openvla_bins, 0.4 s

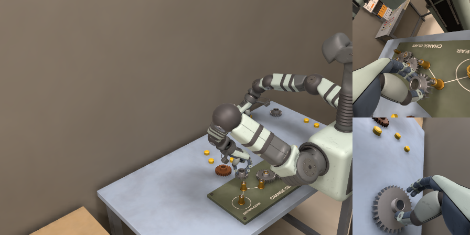R 317 28 2141, 7 86 51, -95 22 -23, 45, tips 13 10 104, 20 68 105, 6 68 105, -8 34 55. L 261 213 1763, 6 85 52, -97 17 -17, 24, tips 13 -21 104, 20 -57 105, 5 -57 105, -8 -36 47. Base. Camera 1209, -6 -85 -52

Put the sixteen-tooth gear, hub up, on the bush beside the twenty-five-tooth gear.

127 129 130 129 129 130 144 128 128 128 128 128 128 128 128 128 128 128 128 176 128 121 128 130 129 31 128 128 128 128 128 128 128 128 128 128 128 128 128 128 128
